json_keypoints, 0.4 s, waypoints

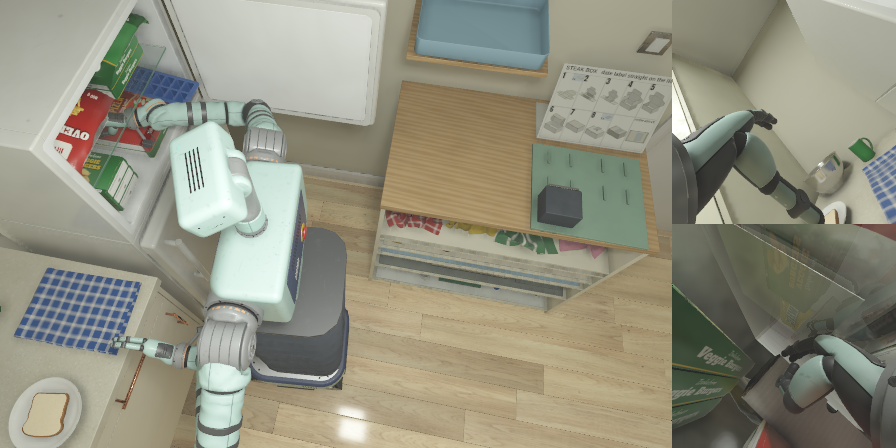R 565 -335 1237, 79 26 -56, 53 18 83, 37, tips 18 37 68, 20 85 105, 4 88 105. L 316 229 1114, 88 1 -47, -47 0 -88, 81, tips 13 26 94, 17 -104 94, 4 -104 95. Base. Camera -232 382 2250, 5 -44 -90, -100 -10 -1
{"right": {"points": [470.7, -366.1, 1304.5, 550.1, -339.7, 1214.0, 580.1, -329.7, 1260.9], "thumb": [17.8, 37.3, 67.6], "index": [20.2, 84.6, 105.5], "middle": [3.6, 88.4, 105.0]}, "left": {"points": [210.6, 227.8, 1171.0, 292.7, 228.5, 1070.1, 340.1, 228.6, 1158.8], "thumb": [12.9, 25.7, 94.4], "index": [17.4, -103.7, 94.4], "middle": [3.8, -104.4, 95.4]}, "base": [0.0, 0.0, 0.000]}

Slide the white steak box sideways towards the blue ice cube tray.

{"right": {"points": [470.5, -365.6, 1306.3, 549.8, -339.6, 1215.3, 580.5, -329.7, 1263.3], "thumb": [17.9, 36.6, 67.6], "index": [20.2, 83.5, 106.0], "middle": [3.6, 92.9, 106.1]}, "left": {"points": [210.2, 228.0, 1171.1, 292.3, 228.5, 1070.1, 339.7, 228.8, 1158.8], "thumb": [12.9, 26.2, 94.4]}, "base": [-0.2, 0.1, 0.000]}
